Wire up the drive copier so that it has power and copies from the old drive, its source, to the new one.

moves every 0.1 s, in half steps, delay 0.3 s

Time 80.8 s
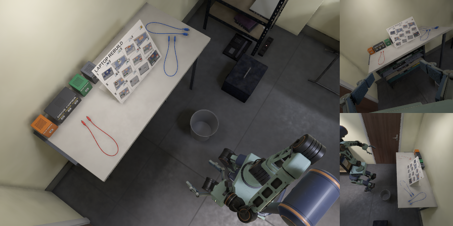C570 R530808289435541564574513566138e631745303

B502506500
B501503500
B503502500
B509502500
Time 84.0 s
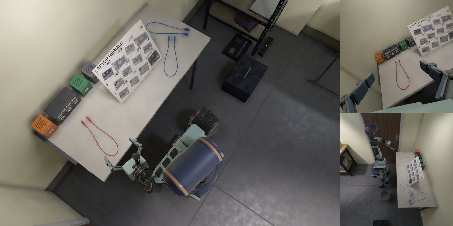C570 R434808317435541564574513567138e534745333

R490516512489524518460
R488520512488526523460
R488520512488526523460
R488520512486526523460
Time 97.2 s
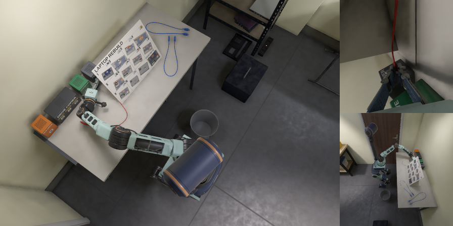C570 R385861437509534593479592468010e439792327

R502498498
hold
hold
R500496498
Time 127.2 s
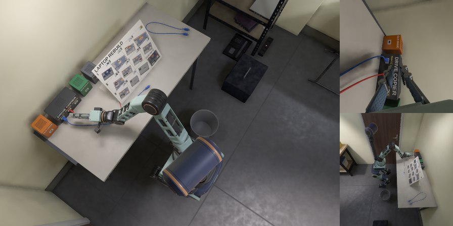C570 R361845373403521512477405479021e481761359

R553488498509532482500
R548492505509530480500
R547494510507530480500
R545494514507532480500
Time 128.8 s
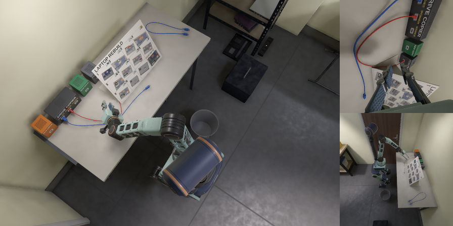C570 R410840389466558574421440511028e501745327

R576506561495522474500
R576506561493520475500
R578508561491520475500
R578510561491520473500
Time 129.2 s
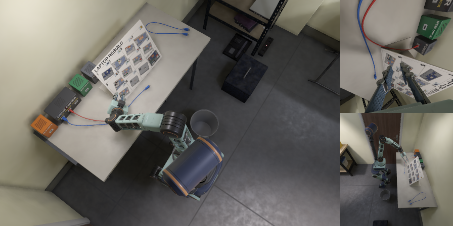C570 R427841402492565576414457528028e501745329

R576510561489518474500
R574512558489516474500
R566514549489512476500
R554514541490510477500
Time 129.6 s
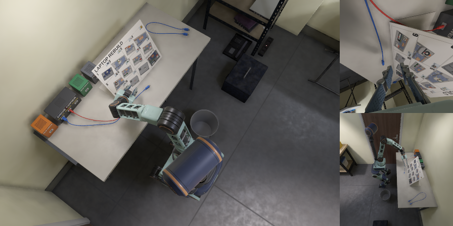C570 R444843415516569570413477543028e499746333

R543516533491508483500
R529518523494504489500
R516512511
hold
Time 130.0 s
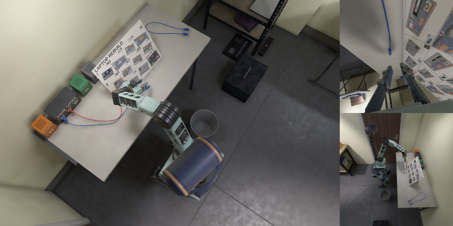C570 R458846425534571562415496552028e495748340

hold
hold
R497514496509502494500
R496530491518504489500
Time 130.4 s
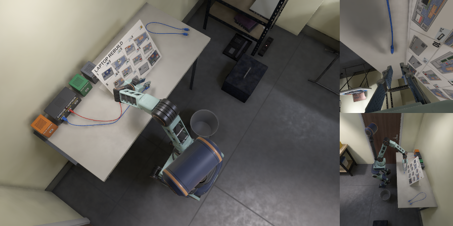C570 R461848428537571560415500553028e493749343

R492544489523504484500
R494546489525504483500
R494548491520504486500
R497544494513502492500
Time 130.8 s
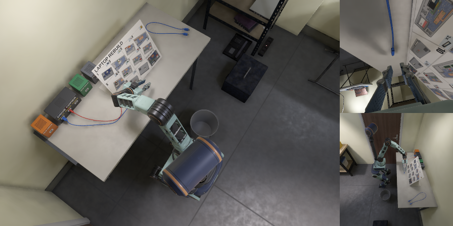C570 R460854426544561566416500555028e485753346

R500534498
R500524498
R500512498
R500504500500500500500
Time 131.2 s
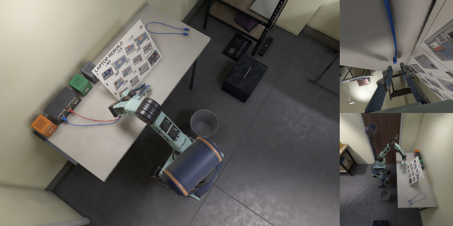C570 R459863425549550571418500557028e475759348

R500500500
hold
hold
R500506502
R501514504
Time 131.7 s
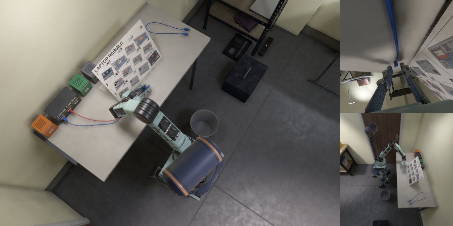C570 R459865425549550572418500557028e472761349

R501514504
R500508502
hold
hold
R500502500500500500490
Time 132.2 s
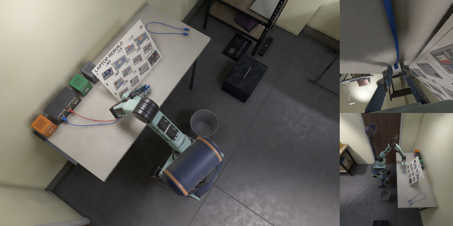C570 R459867425549550571418500557028e471762350

R500502500500500500490
R500502500500500500490
R500502500500500500479
R500502500
hold
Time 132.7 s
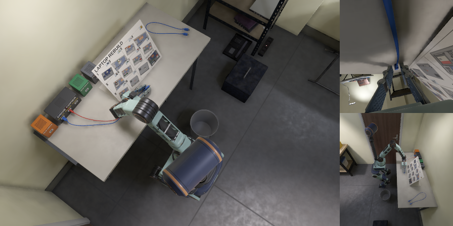C570 R459867425549550572418500557021e471762350

hold
hold
R498498498
R490484492498498500500
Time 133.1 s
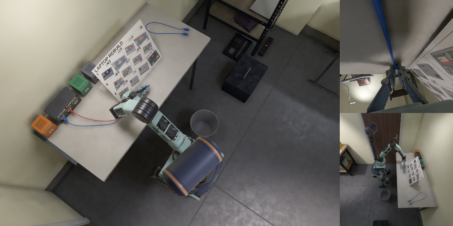C570 R459867425549549572418500557009e471763350

R480466481498496498500
R470460469498490490500
R464464460497482482500
R463470456494476479500
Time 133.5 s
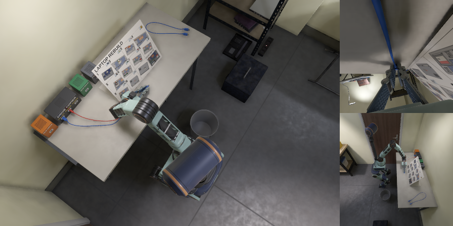C570 R458866425549550572417500556009e472762350

R466476457494472477500
R464482460495472474500
R462484460497474472500
R462486460497474472500
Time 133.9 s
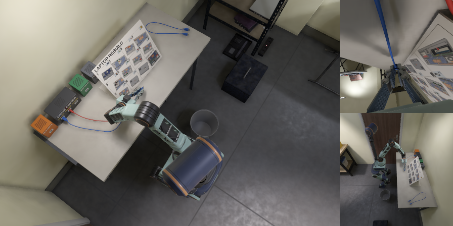C570 R451858416545547576412511545009e473759344

R460488461497474474500
R461488462497474474500
R458488461497474472500
R457490463499476472500
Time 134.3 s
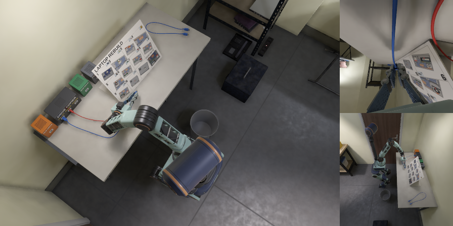C570 R443854407537542583408531525009e472758339

R455490466501476471500
R453492468501474471500
R454494472501474473500
R455496476503476473500e485512497
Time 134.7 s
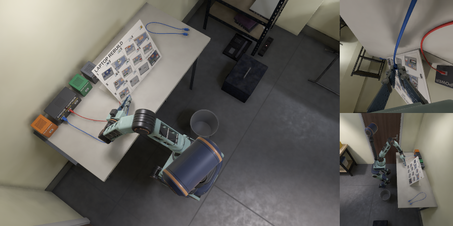C570 R434852399528536589414550507009e470759336

R453496478505474473500
R454496484505474473500
R453496486505474473500
R454500492505476473500
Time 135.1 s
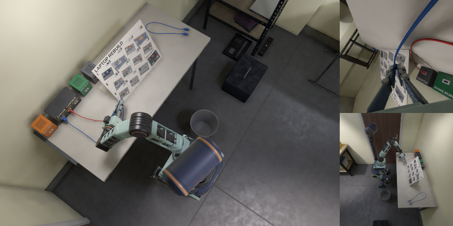C570 R424850392518530594426567492009e466761333

R455502496505476473500
R453500500507474474500
R454502504509474474500
R455504510509474474500
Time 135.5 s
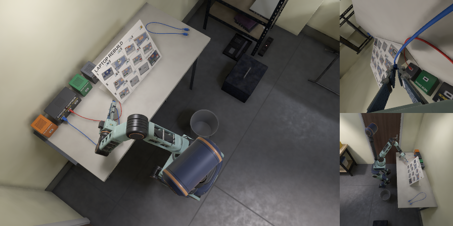C570 R413850390506524597445582483009e462764332

R456504514510472476500
R457506518510472476500
R457508522512472477500
R458510528512472477500
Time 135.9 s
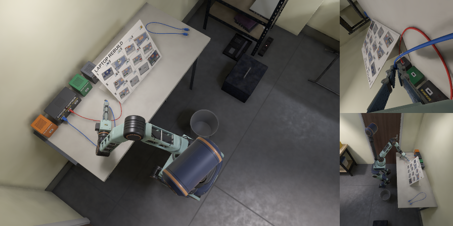C570 R403850391491518598467592480009e459766331

R461510532512472477500
R460512536514472479500
R457516542515474481500
R456522547512480488500
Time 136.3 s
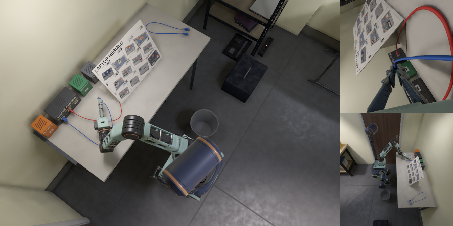C570 R392852397472512595490598485009e457769334

R458526548507486493500
R466526539503492495500
R476520525
R488510512
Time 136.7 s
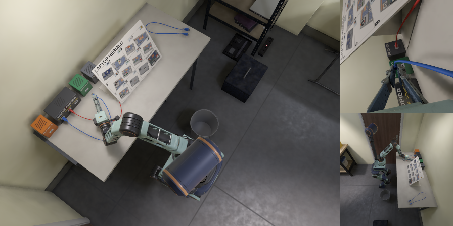C570 R384855405458507591503600494009e454773337

R497504505
hold
hold
R495504505500502502500
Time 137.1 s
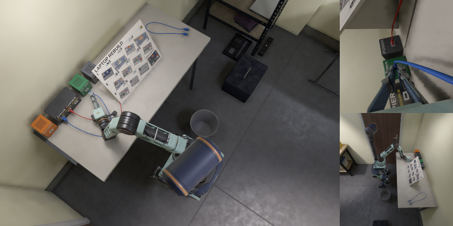C570 R378859411455507589506600495009e451778340

R491506508
R489508508
R489504508
R491502508
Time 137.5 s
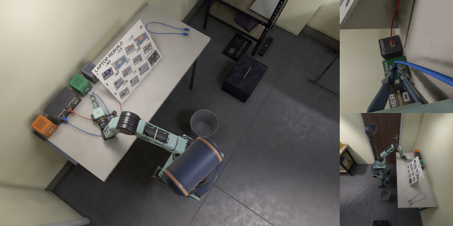C570 R377860412456506590505600495009e450779341

R493502505
R491500506e498506511
R489500506
R489498508
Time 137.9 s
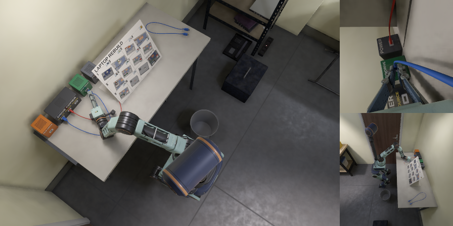C570 R375861413456506590505600495009e449780341

R487498508
R482498513
R479496516
R475496519
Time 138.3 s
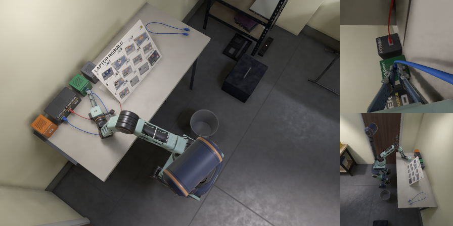C570 R374861414457507590505600495009e448781343

R473494519
R477494518
hold
hold
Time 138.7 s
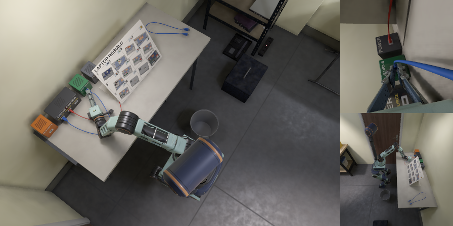C570 R373861415457507590506600495009e448782343

R486496511
R495496505
R500498500
R504498497
hold
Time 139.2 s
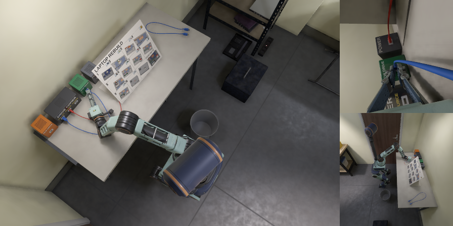C570 R373861415457507590505600495009e448782343

hold
R502498498
R500498500500500502512
hold
hold
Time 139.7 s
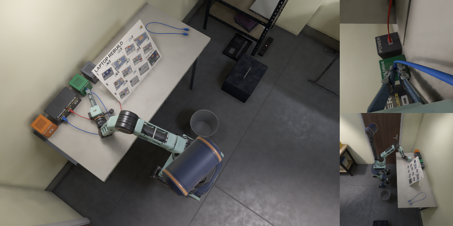C570 R373861415456507589505600495009e448781343

hold
R500500498
R504498489
R509496480
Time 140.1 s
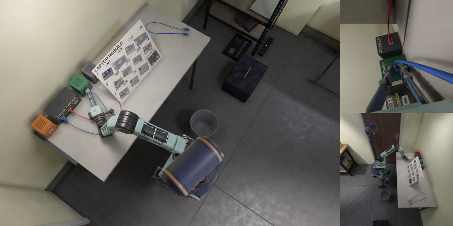C570 R373861415456506589504600495021e448782343

R516492467498502500500
R521486460496502503500
R519470460489500508500
R516460467480500514500
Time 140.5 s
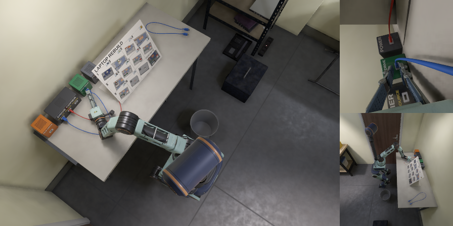C570 R375860412456506589504600495021e449781342

R514454475477500516500
R509456482476500515500
R506464489480502512500
R504472491485502509500
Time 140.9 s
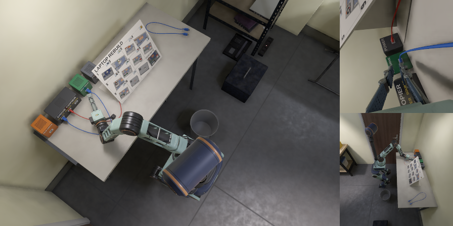C570 R379853403455512589497599485021e455772338

R501484494493500505500
hold
hold
hold
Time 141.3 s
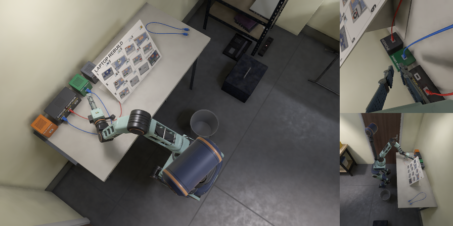C570 R380846401454520587488595472021e465763337

hold
R524498496500502500507
R553494488498504498500
R578488480495508497500e545468490
R593490477493514495500
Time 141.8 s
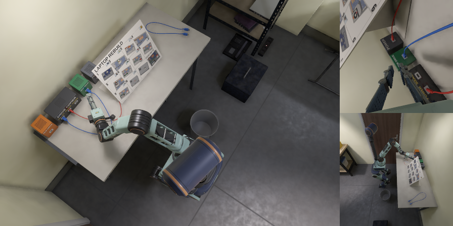C570 R380846401454520586488595472021e465762337

R600490482491522494500
R599490488489528494500
R597492498487532494500
R598494511485534497500
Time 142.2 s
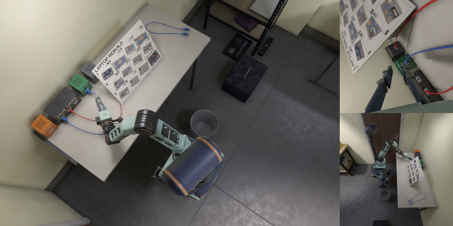C570 R395844397459524588488594469028e474756334

R596494527486534499500
R593496544486532501500
R586498557486530503500
R579498567487528506500
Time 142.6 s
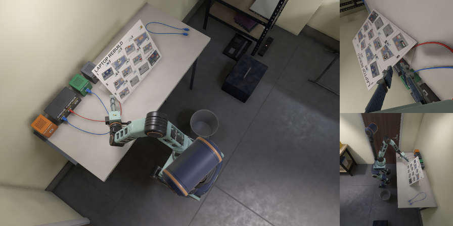C570 R417842396480534592484592463028e485750330

R575500574487526508500
R571500578488524512500
R569500579490522514500
R565500580491518516500
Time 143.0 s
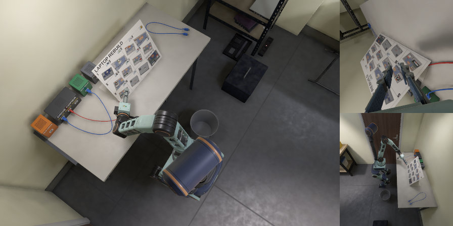C570 R436842408499543590473587458028e494747331

R564502582491514518500
R564502582491514520500
R562502582492510522500
R560502585492508524500
